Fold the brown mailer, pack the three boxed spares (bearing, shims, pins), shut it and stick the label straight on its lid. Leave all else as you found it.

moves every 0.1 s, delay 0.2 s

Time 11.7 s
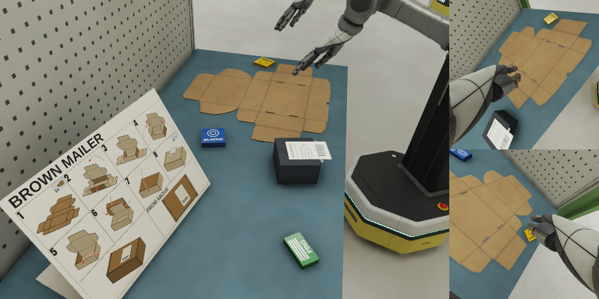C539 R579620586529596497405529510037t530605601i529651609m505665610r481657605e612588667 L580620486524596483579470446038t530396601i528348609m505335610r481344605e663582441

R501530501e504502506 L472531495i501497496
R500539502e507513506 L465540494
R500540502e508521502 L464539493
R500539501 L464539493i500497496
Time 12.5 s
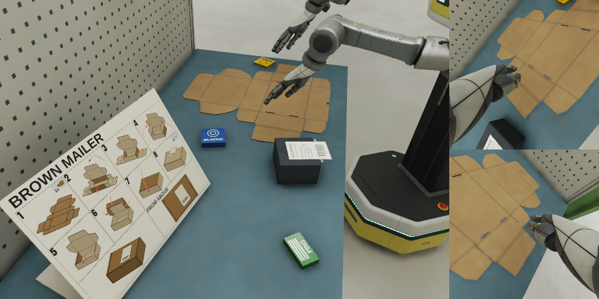C539 R578644586530596498405530510037t530605601i529651609m505665610r481657605e616596670 L558644481526595484579470446038t530396601i528348609m505335610r481344605e651589456

R501532501 L480532496
R501528501 L490528498
R502523500 L498523500499500502500
R502514499 L502513500
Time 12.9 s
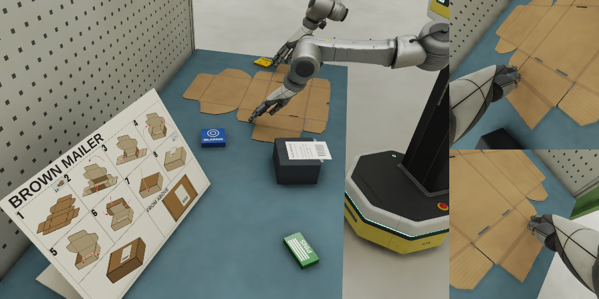C539 R578659587530595498405530510037t530605601i529651609m505665610r481657605e620604670 L547659479526595484579470446038t530396601i528348608m505335610r481344605e641590473

L503504500
L503499500500500501500
hold
hold
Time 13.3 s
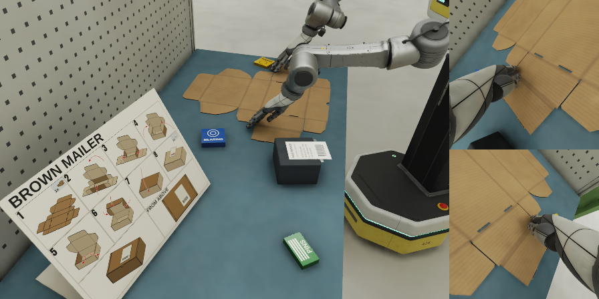C539 R578664586529596497405529510037t530605601i529651609m504666610r481657605e621607669 L546664479524596484579471446038t530396601i528348608m506334610r481344605e638591480

Lm499500501
R501498501m501500501
R500498501e499498500 Lm499501501
Lm499503503
Rm500499501
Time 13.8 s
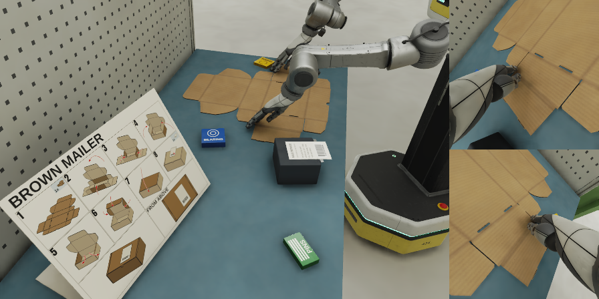C539 R578664587529596497405529510037t530605601i529651609m505666610r481657605e621607669 L546665479524596484579471446039t530396601i528348608m505333609r481344605e639592480

Rm500498502 Lm499501500
Rm499498501 Lm499501501
R502500499m499500500 L505500500
R502503499 L504502500
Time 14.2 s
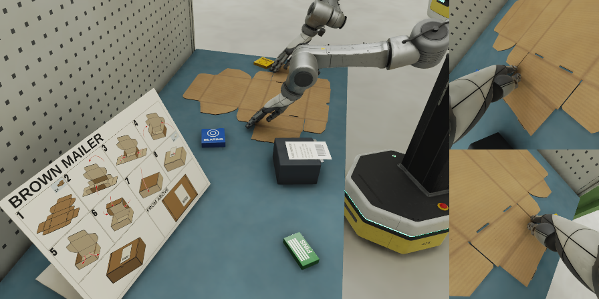C539 R578664587529596497405529510037t530605601i529651609m505666610r481657605e621606669 L546665479524596484579471446038t530396601i528348608m505334610r481344605e638591480

R501504500 L504503500
Rm500499500 Li500497497
R500502500m500499500 Li500497496m499502503
Ri500503496m500499501 L505501501i500496495m499503503
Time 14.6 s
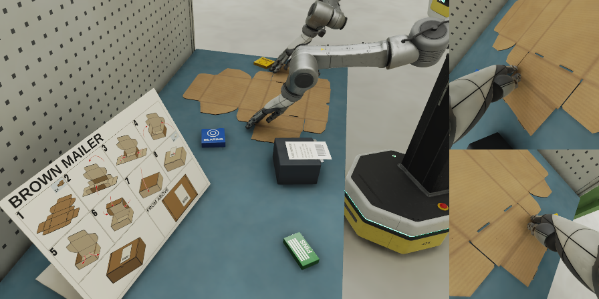C539 R578665587528596497405528510038t530605601i529652609m504667609r481657605e621607669 L546665479523596484580472446039t530396601i529348608m505333609r481344605e638591481

Ri500504495m500498502 Lm498503503
Li500500499m498502502
Ri500504494m500498503 Li500501501m498503504
R503500499499499498500i500504494m500499502 L510500501
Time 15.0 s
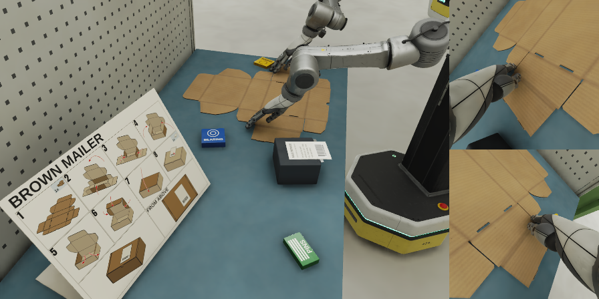C539 R578665587528596498404528510038t530605601i529652609m504667609r481657605e622607669 L546666479522596485580473446041t530396601i529344604m505333609r481344605e638592481

R508499496499496498500i500504494 L518499502m498504504
R511498497500494498500i501503496m501497503 L526499500499501498500
R512498501500491498500m502496505 L529499497m502505505
R512498507500489499500i500502498m502496505 L529499495500501498500m503504505
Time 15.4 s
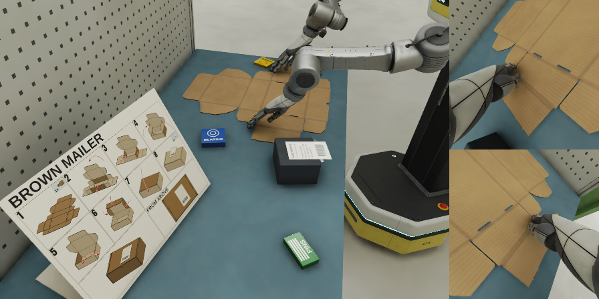C539 R579666586528596498404528508040t530605601i528654606m503668607r481657605e622607669 L548665480522596484580473446041t530396601i529345604m502333608r481344605e642595474

R511499511500488499500i500502498m502496505 L528499496500501498500m503505505e517506478
R509499512499488499500i500502497 L528500496500502498500m504504505
R508499512499488498500i500502497m502496504 L528500496
R508500511500488498500 L527500496500502498500m504504505
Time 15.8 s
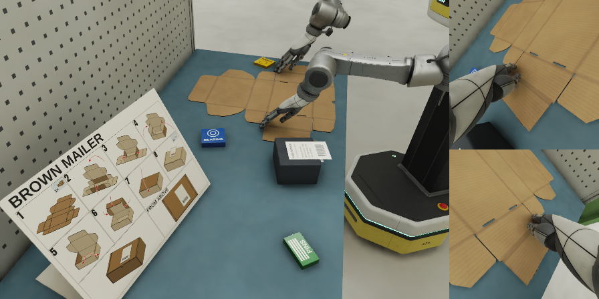C539 R583665589528596502404528495040t530605601i529655605m504666609r481657605e623606674 L558665478522596484579473445040t530396601i529345604m502334610r481344605e652600460

R508500511500489499500i500502498m502496504 L527501496m504503504
R508500511500488499500 L527501496
R508500512500488498500i501502497m502496505 L527501496500502498500
R507500510500488498500 L527500496m503503503
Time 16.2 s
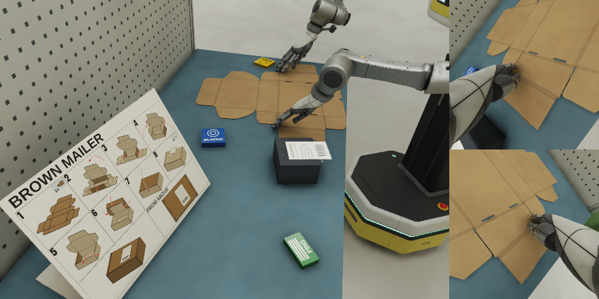C539 R585665593527596506406528479039t530605601i529655605m504666609r481657605e626603680 L568665477522596483578473444040t530396601i529345604m504335611r481344605e661602451

R506500510500488499500i500499500 L527500496499502498500m503504504
R506500510500488499500i500499502 L527500496499502498500m504503503
R506500510500489498500 L528500497m503503504
R505500509501488498500 L528500498500502498500
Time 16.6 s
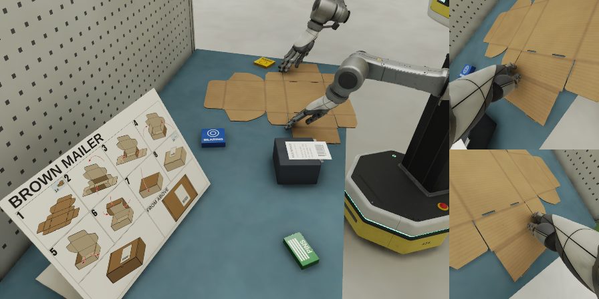C539 R587665598525596511411527463040t530605601i529656603m504666610r481657605e629599686 L578665475521596483577473443040t530396601i529345604m505334610r481344605e670603444

R505500509501488498500e500489506 L527501497
R505500509500488498500 L527501497500502498500m503505505
R504500508500488498500 L528501497m503506505
R500495510500489499500m503496505 L526494500500503498500
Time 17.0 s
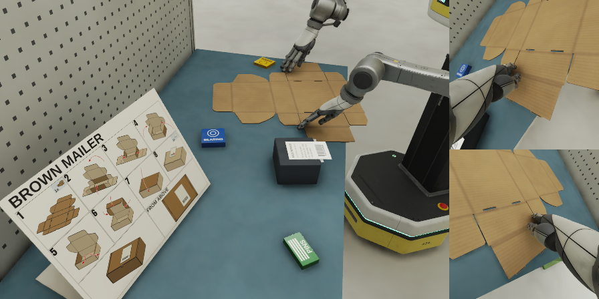C539 R589665602523596515418528450039t530605601i529655605m504666610r481657605e630595690 L589665474521596482576473441040t530396601i529345604m505334610r481344605e679604438

R493485512499491500500 L523483504501504499500m503503503
R484482515497491502500m502497503 L526479512502506501500m501501501
R478488517495489504500m499501498 L534486520503508502500m498497497
R476497519493487505500m498503496 L543496525505510503500m497497497
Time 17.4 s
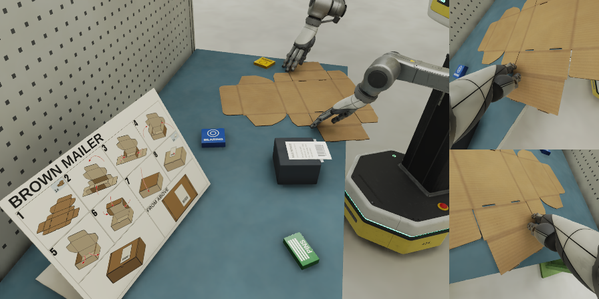C539 R588663606521596517427527438038t530605601i529655605m507663614r481657605e632589694 L598662475521596483574473438038t530396601i529345604m507339614r481344605e687603433

R474501520492487506500 L547502528506510504500m498497497
R473503519492486506500m499502498 L549504529506511504500e533504491
R473504519492486507500 L549505529506511504500
R472504517491487507500 L547506528506511504500
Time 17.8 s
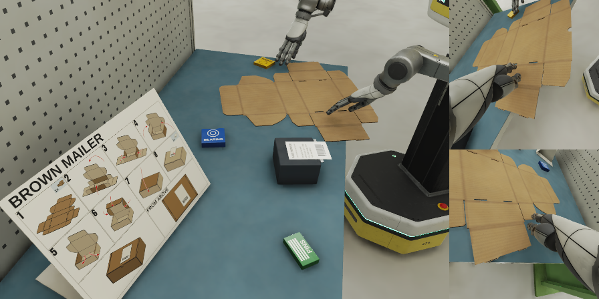C539 R578661613512599511437516424039t530605601i529655605m505665611r481657605e634583698 L614660484513598486567481428039t530396601i529345604m505335611r481344605e699603429

R472504514491488507500 L545507528506511503500
R471504506489491508500 L539510528506513503500
R471506497487494508500 L531516528506516502500
R472508491486496508500 L520516522505514502500
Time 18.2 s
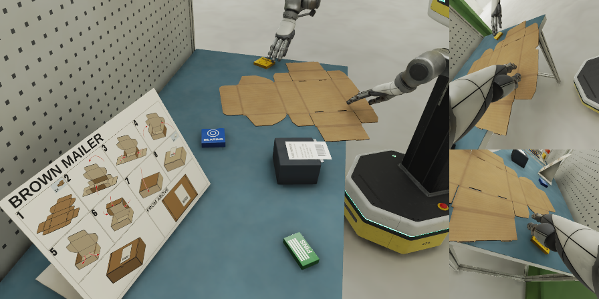C539 R565663619502600500452501412039t530605601i529655605m505665610r481657605e634580699 L632663496505600492556490417040t530396601i529345604m505335610r481344605e712604426

R472508488485497508500 L509509511
R478506490488499507500
R490503494493500504500 L502499500500500499500
R499499498
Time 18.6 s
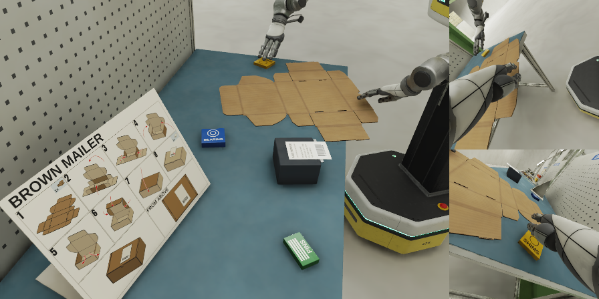C539 R553666616492598480460479411039t530605601i529655605m505665610r481657605e632588694 L640668505501600497541497409040t530396601i529345604m505335610r481344605e715608427

hold
hold
hold
hold
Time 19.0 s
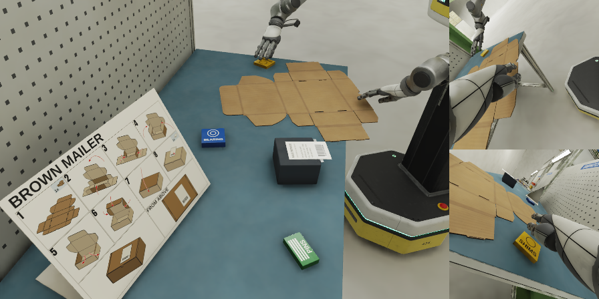C539 R550667614489596474461472413039t530605601i529655605m505665610r481657605e632593693 L641668506502600497541497409040t530396601i529345604m505335610r481344605e715608427

L500499499
L500499499
hold
hold
R500498500500499500500 L502506502
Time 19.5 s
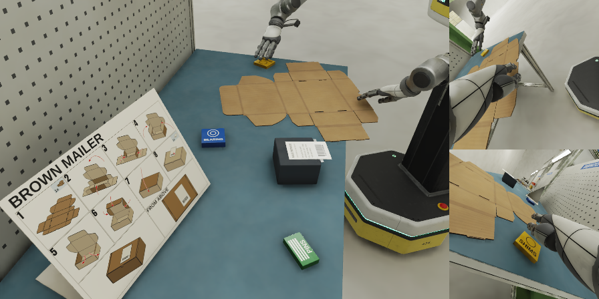C539 R550668614489596474461472412039t530605601i529655605m505665610r481657605e632593693 L640668505502600497541497409040t530396601i529345604m505335610r481344605e715607427

R499498501500498500500 L503514504500499500500
L504519505
R501499498500498500500 L504517504500499500500
R498502485497496501500 L503512502
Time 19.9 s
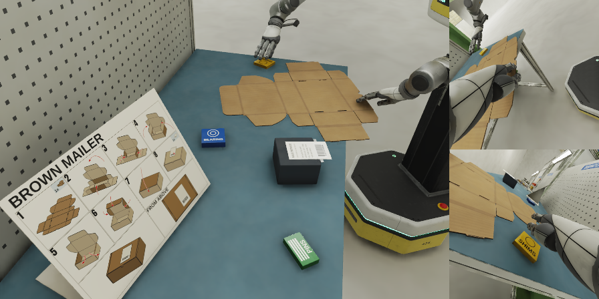C539 R549667614489596474462472412039t530605601i529655605m505665610r481657605e632593692 L641672506502600497541497409040t530396601i529345604m505333609r481344605e715610428

R495505471494493502500 L502505502499500500500
R493506462493491503500e486528468 Lm500502503r501501501
R493505461493490503500e485526465
R494503461493490503500e485524463 Lm500502503
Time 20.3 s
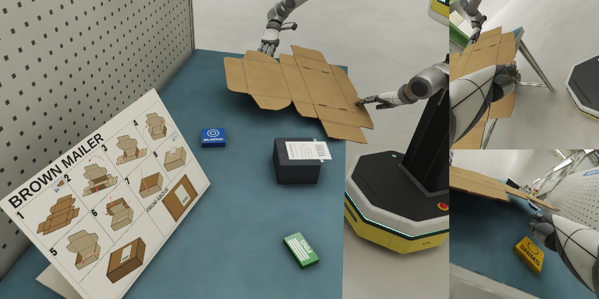C539 R548669606490594468469466411039t530605601i529655605m505665610r481657605e630599688 L641676507501600498542498409040t530396601i529345604m505333609r480343605e717613430

R496502460493491502500e486522462 Lm500501501
R496500460494491501500e485518459 Lm500502502
R497500463494491501500e485515459 L501498500
R499499476496494501500 L501489501
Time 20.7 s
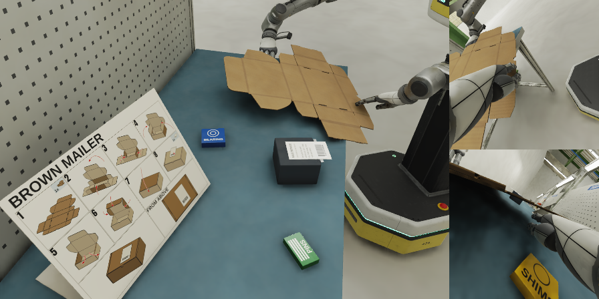C539 R546671590492590458483457412039t530605601i529655605m505665610r481657605e625608674 L641676507501600498542498409040t530396601i529345604m505334610r481343605e717613430

L499478505499499500500m500502502
L489473513501497500500
L479475521503497501500m500499499
Ri499498502 L470483527505498502500
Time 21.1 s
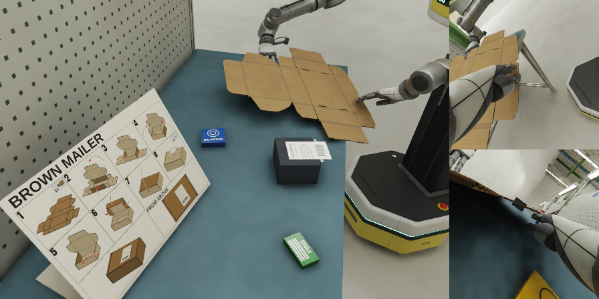C539 R545671581494588453489453412039t530605601i529655605m505665611r481657605e621611664 L640671508501600498543498410039t530396601i529345604m505336612r481344605e716612430

L466492531505498503500
L465498533506498503500
Ri500501498 L466502534506499504500
L470508530505499503500
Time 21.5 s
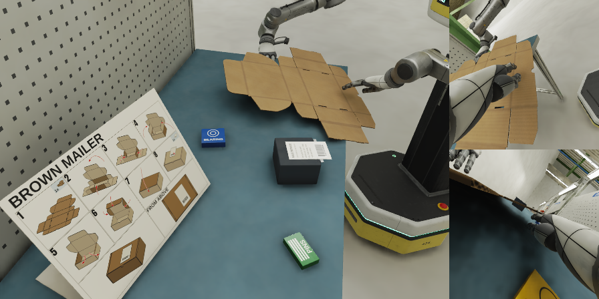C539 R545671581494588453489453412038t530605601i528653607m505665610r481657605e621611664 L627666520498600504546504411040t530396601i529345604m505334610r481344605e705616435

Ri500502496 L476516526504500503500
Ri500502497 L485521517
Ri500501499 L493524508
Ri501501499 L499526502m499501501
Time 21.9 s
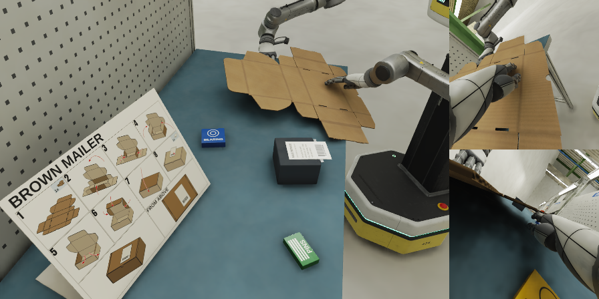C539 R545671581494588453489453412038t530605601i528654605m505665610r481657605e621611665 L615670532495599511546512412040t530396601i529345604m505334610r481344605e694624445

Ri502500500 L502528500r499502503
R501497498i502501499 L503521500t500499500r499504505
L503515500t500501503r499504506
Ri502502498 Lr499507509
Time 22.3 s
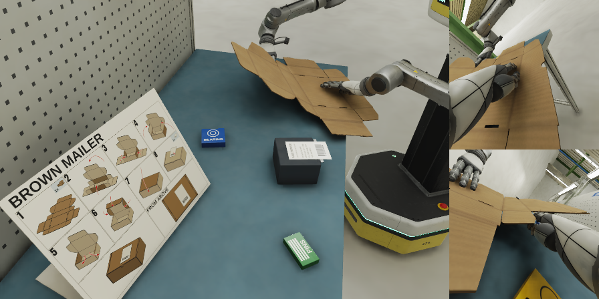C539 R545672582494588453489453412038t530605601i528653606m505665610r481657605e621611664 L613678533491598515546518413039t532392595i529344603m505329603r481338598e695629448

Ri502503497 Lt498505507m500506508r500508510
R500495500501499500500i502503496 Li501502502m500507509r500510511
R497490500507496500500i501503496 Lt498507509i501502503m500508510r500510512
R494484500513493500500i501503496 Lt498508510i501503503m500509511r500510511
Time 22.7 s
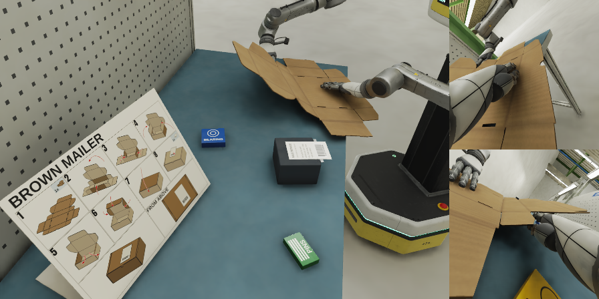C539 R545672581494588453489453413039t530605601i529654605m505665610r481657605e621611664 L613678533490598517546520413037t532389593i528344603m504329603r481339599e697629448

R493480500516492499500 Lt498509511m501510512
R495479501516492499500 Li501501500m501511512r500510511
R501477502514493499500 Lt497510512i500502502m501512513
R508475503512495498500i500501499 Lt497511513m501512513r501509510
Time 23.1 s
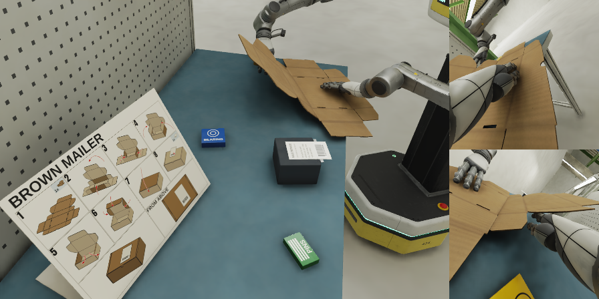C539 R543667582499595469497469405040t530605601i530656603m505665610r481657605e616604661 L613678533490598517545520413036t532390594i529345604m504331605r480341602e697629448

R518474503509498496500i500501500e496478512 Lt497512514i500502503r501510511
R525476504507500493500i500500501e501480517 Lt496513515m502512513r501510511
R530478505506502489500i500499501e503483517 Lt496514516i500501501m502513513
R532481505506504487500i500498503e503485515 Lt496515516m502513513r502509509
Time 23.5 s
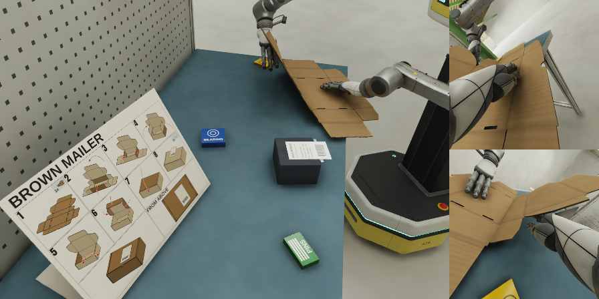C539 R547658584504599484501483401040t530605601i529657602m505665610r481657605e612594663 L613678534490598517545520413035t532391595i529346606m504332608r480343604e696629448

R533483505506505487500e502485514 Lt496516517
R534486505506505487500i501500499 Li500499499m503511512
R535488505506505486500i501501498 L504512497r502506506
R535489505505505486500i500500499 Lt496516519r502505505
